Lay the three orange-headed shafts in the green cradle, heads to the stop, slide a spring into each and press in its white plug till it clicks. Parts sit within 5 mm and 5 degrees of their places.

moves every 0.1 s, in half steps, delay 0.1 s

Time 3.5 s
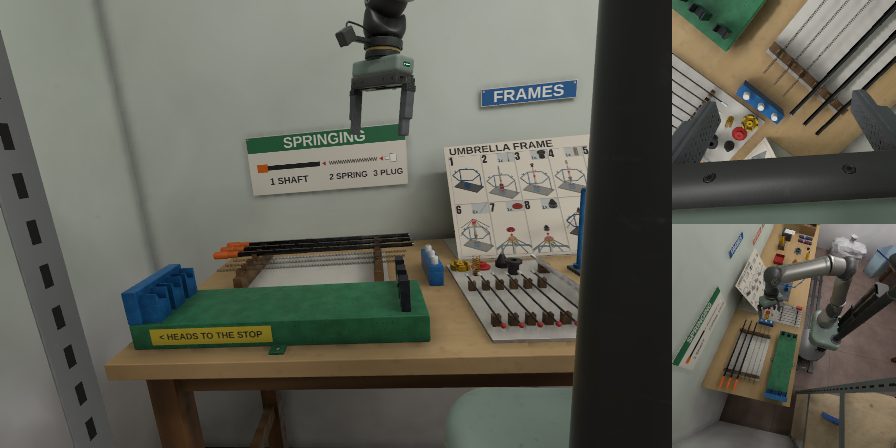C513 R521498424487599501434491575110e564440340

hold
R496502502500502502500
R483510510497504506500
R459526523494510515500
R433542539493518525500
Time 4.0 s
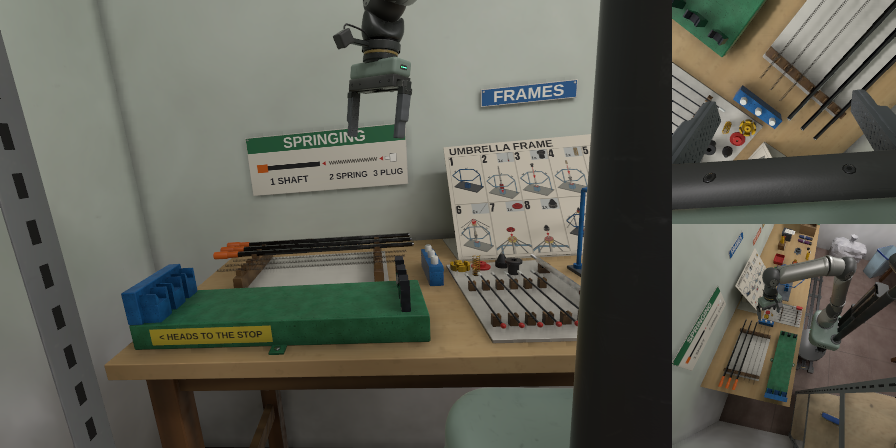C513 R517500426481598499438489578110e563441344

R412554548490526533500e471528557
R395564558486532537500e460538566
R385572567483538540500e457546574
R387576573481544540500e457554574
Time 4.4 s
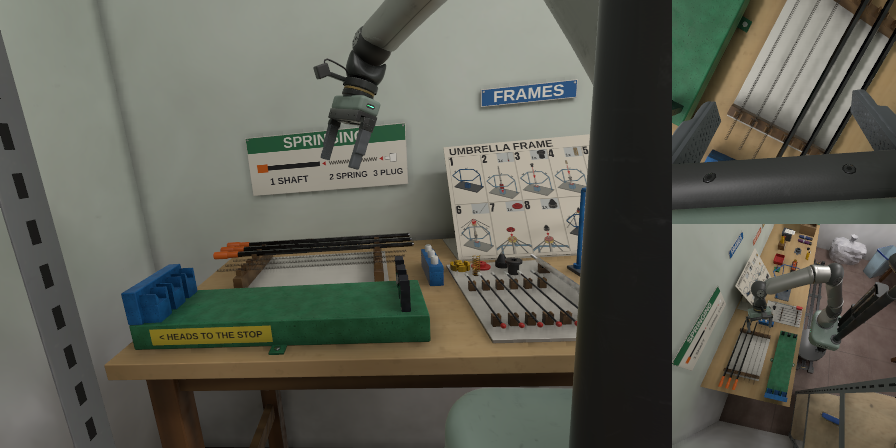C513 R492516441453588497466485593110e556449358

R397578575479546538500e456558567
R407576570480546534500e457558559
R424570562483544528500e462552548
R444560552486536520500e470546537
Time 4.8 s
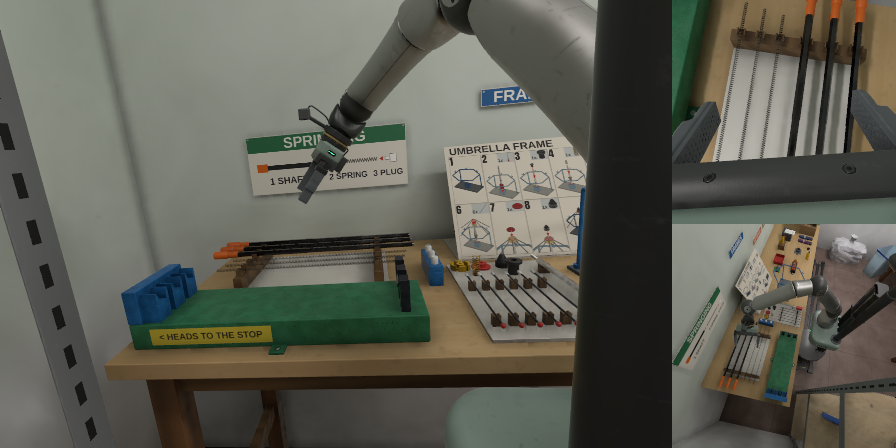C513 R475530454435576503497494600110e546462371

R461544538488526515500e479534526
R479526522495516509500e488518515
hold
R498502502500502502500
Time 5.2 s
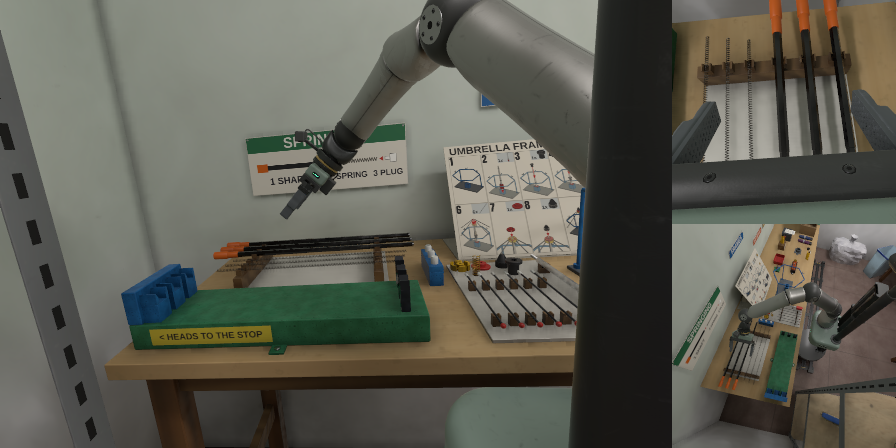C513 R470537459431572507511500599110e543467375

hold
R500500500
R500500500500500500460
R494512499500500500460
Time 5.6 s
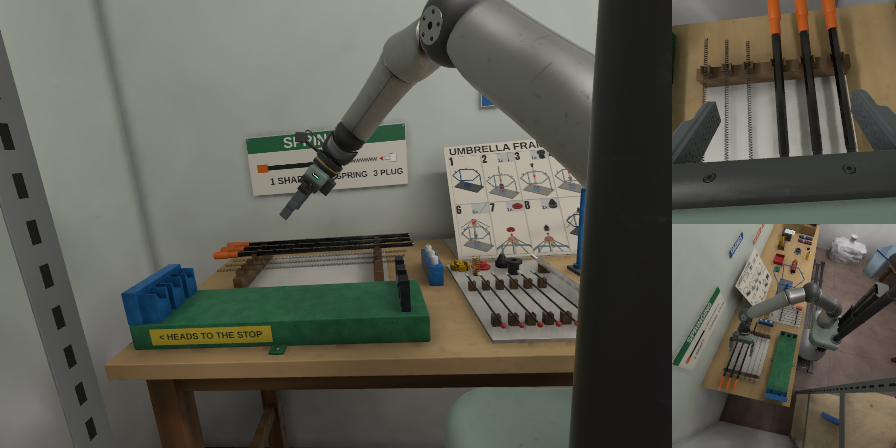C513 R470537459430571507511500599092e543467375

R486528498500500500460
R480542496500500500460
R476552497
R474558497502498500500
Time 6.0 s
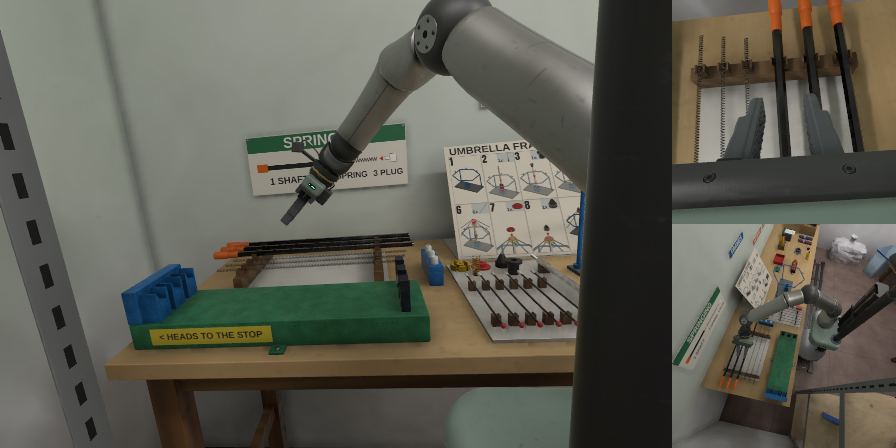C513 R466545459430571507511500599030e541470378

R472558497
R474560497
R478560497
R484550500
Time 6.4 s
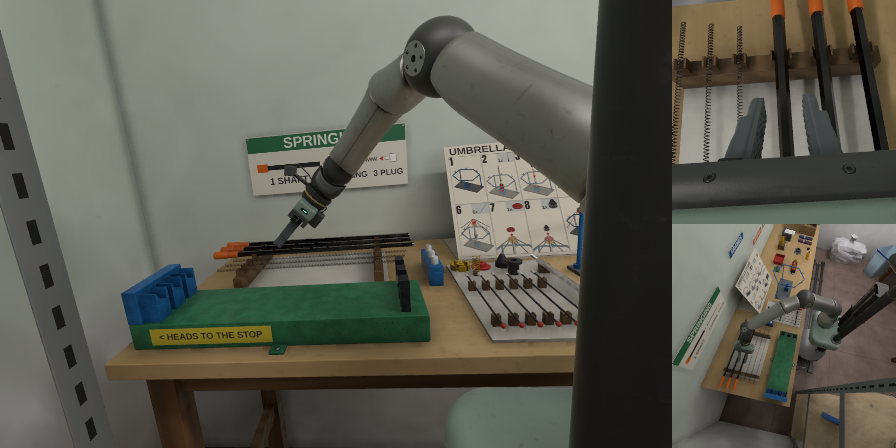C513 R460559458430571507510500600030e538477381

R488536501
R494520499
hold
hold
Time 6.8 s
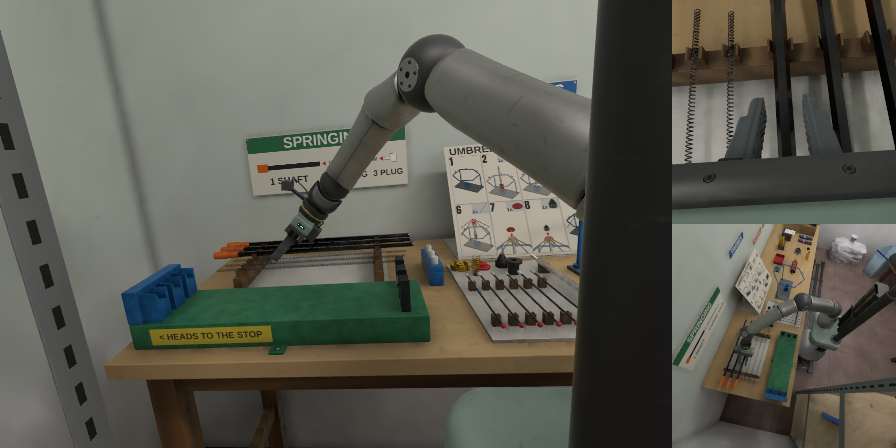C513 R458564458430571507510499600030e537480383

R502500500500500500470
hold
hold
hold
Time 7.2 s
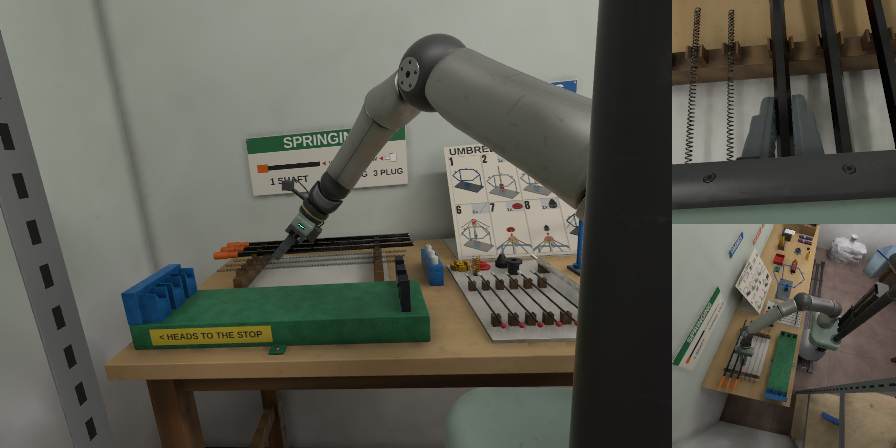C513 R459564458430571507510499600012e537480383

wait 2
R500484500
R500464500
R499436494
R500418484
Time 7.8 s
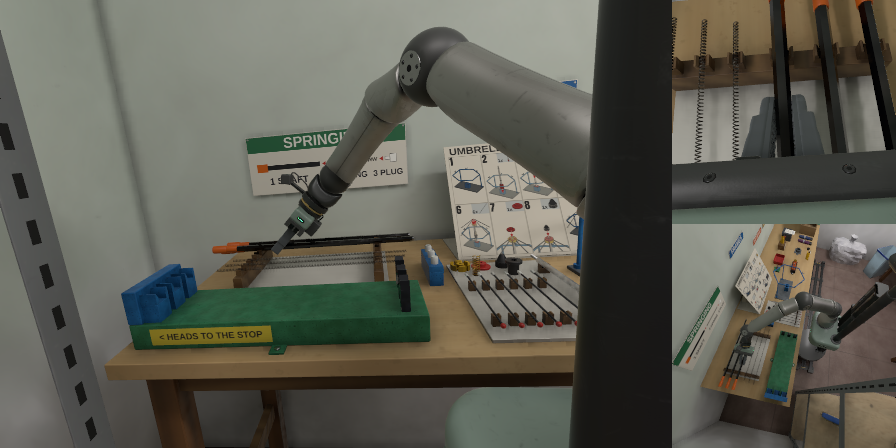C513 R459556458430571507510499600012e537476380

R499422456
R499444423
R498472397
R500492381e514434427
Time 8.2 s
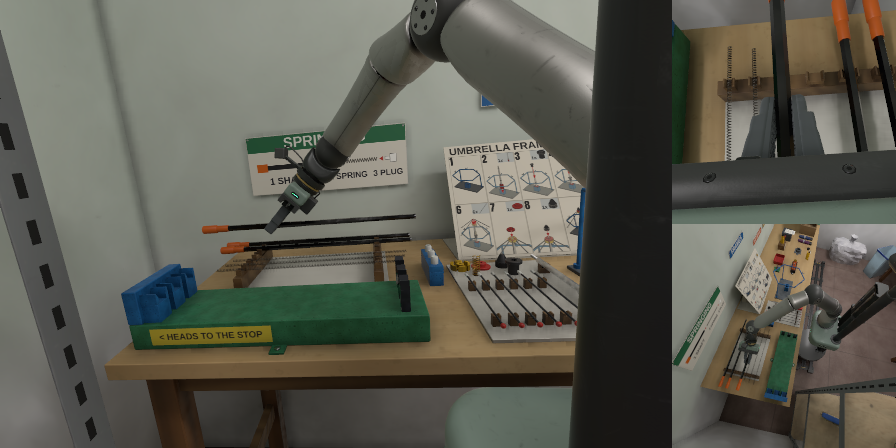C513 R458544442430571508510499599012e541462368

R500502377e516442429
R498502375
R498502375
R496502375
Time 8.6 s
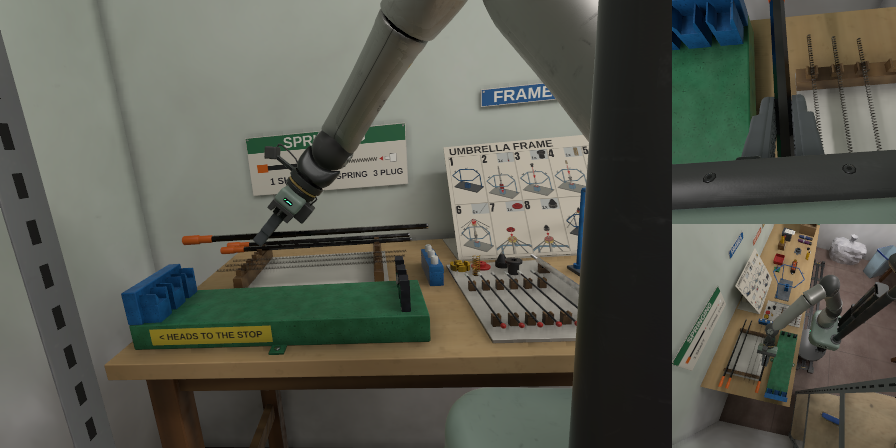C513 R458544415430571508510499599012e546450353

R498502377
R500502379
R500504393
R500508415
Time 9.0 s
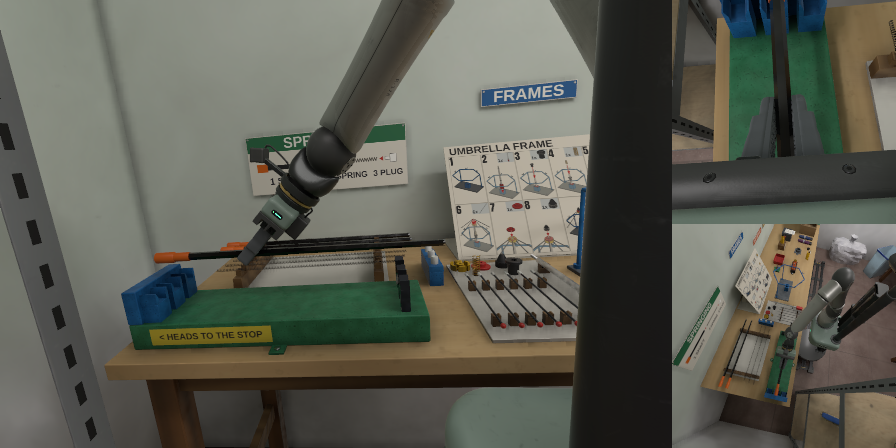C513 R458544389430571508510499599012e551443341

R498518449
R499524478
R501518494
hold
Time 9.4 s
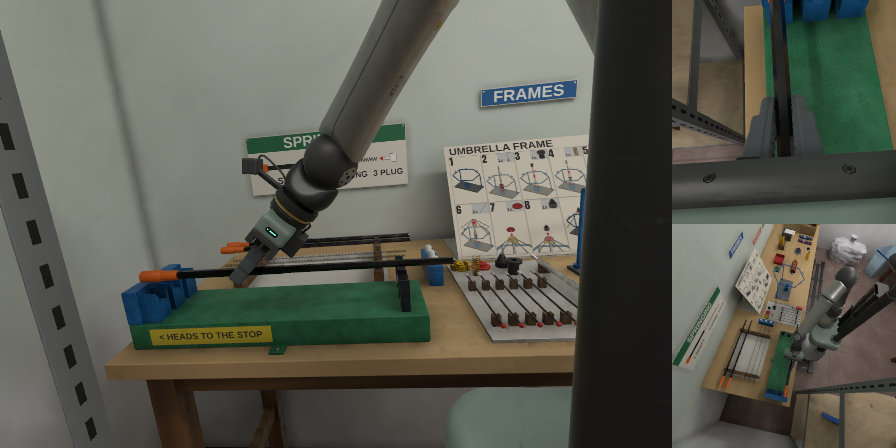C513 R458548382430571507510499600012e551443340

R500500500
hold
R500502500
R502510500
R502522502
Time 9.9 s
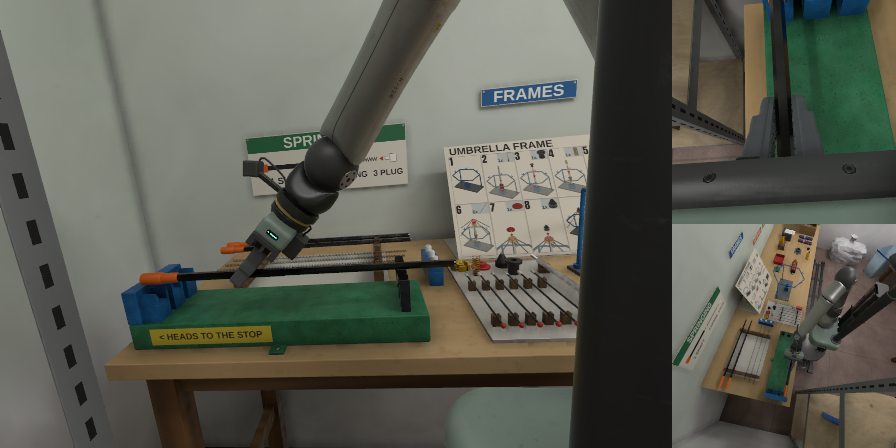C513 R458549382430571507510499599012e550443341

R502532502
R500536500
R496524500
R492510499
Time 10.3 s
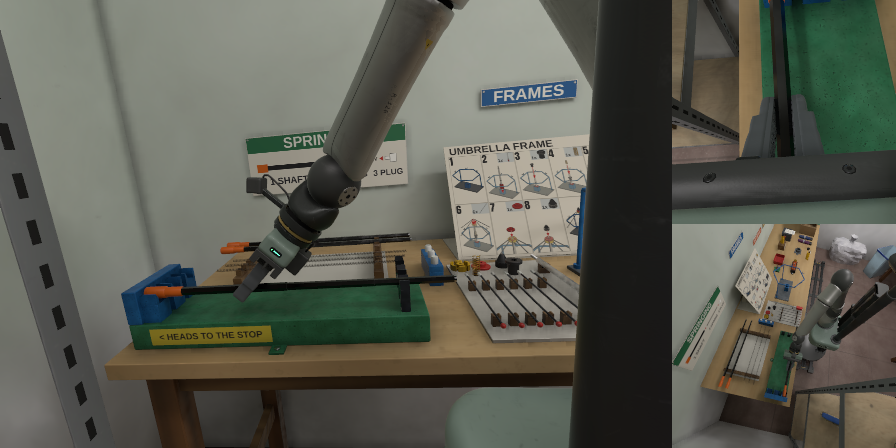C513 R458556382430571507510500599012e547445345

R494500499
R496500500500500500518
hold
hold
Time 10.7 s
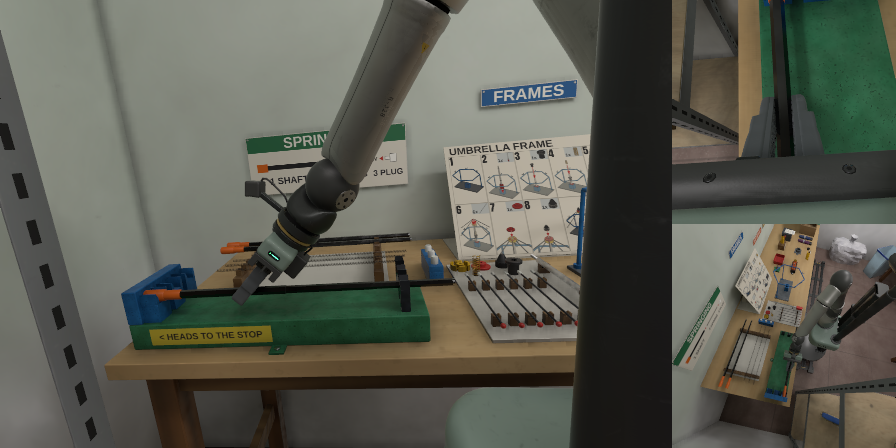C513 R457556382430571507510499599030e547445345

hold
hold
hold
R502486500
R506468503
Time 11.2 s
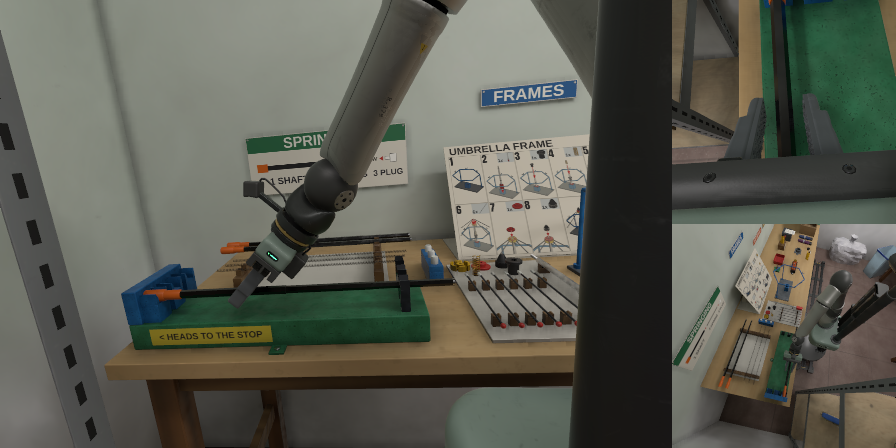C513 R457556382430571507510500600030e547445345

R510446515
R514438534
R514456568
R513482600
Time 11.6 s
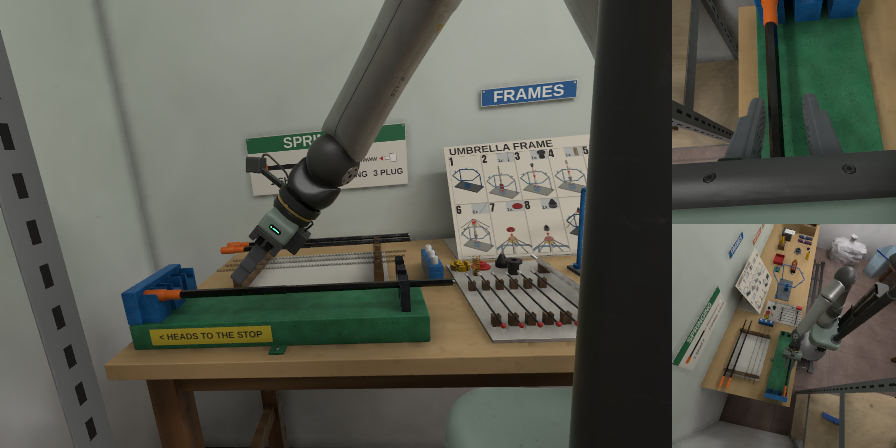C513 R459544388430571507510499600030e552443341

R510500618
R510504622
R510508624e475538563
R510508624e475544563
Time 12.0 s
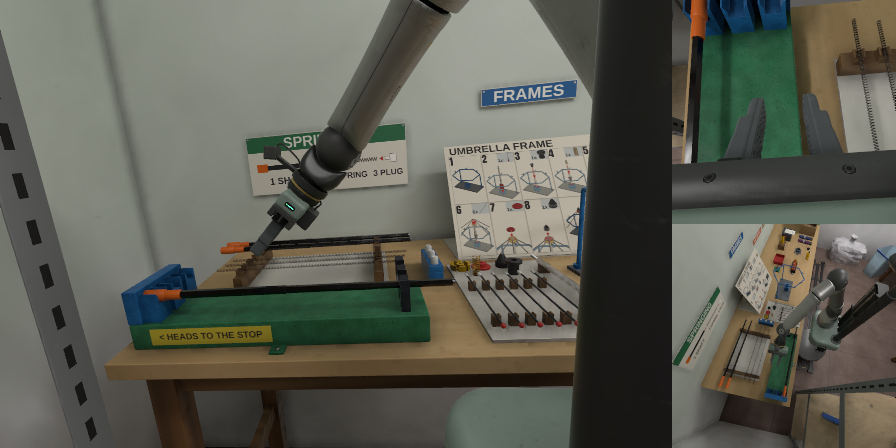C513 R462544413430571507510500600030e548449354

R508508622e478548566
R510506624e482554568
R510506624e482562570
R510508622
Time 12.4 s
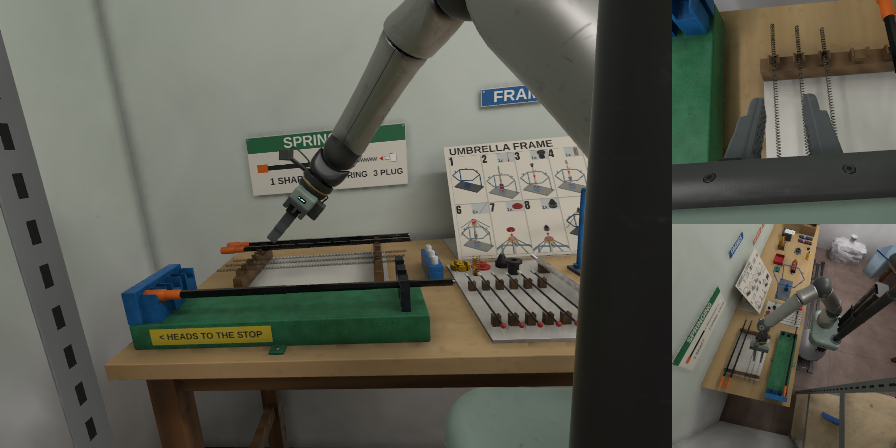C513 R464546441430571507510500600030e543462370

R507508614
R506506601
R505502575
R503500547
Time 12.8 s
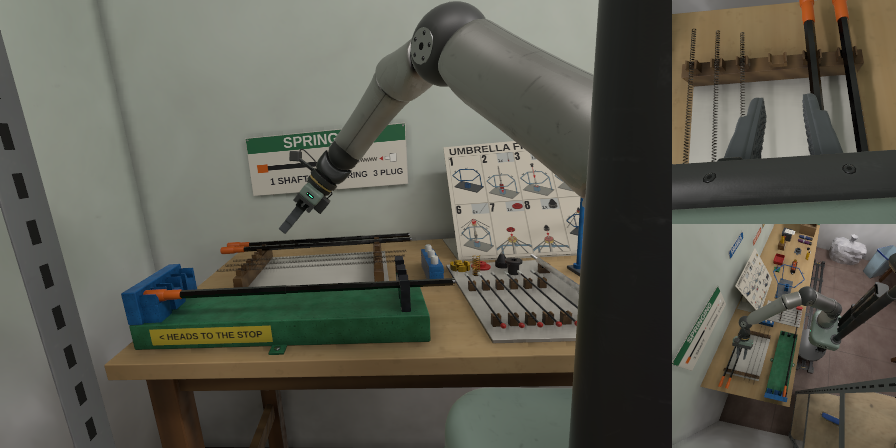C513 R466548466431572507510500600030e541477383

R500498520502500502500
hold
hold
hold
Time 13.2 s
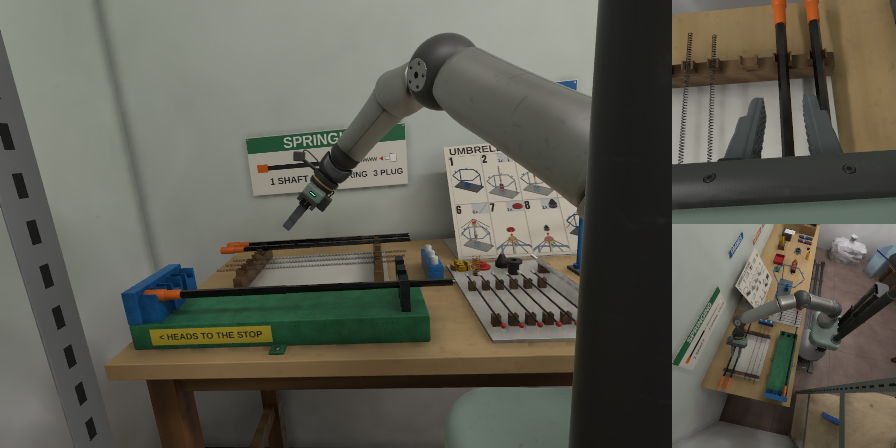C513 R466547468430571507510499600030e541479384

R492514501
R484530500
R476554501
R471568503
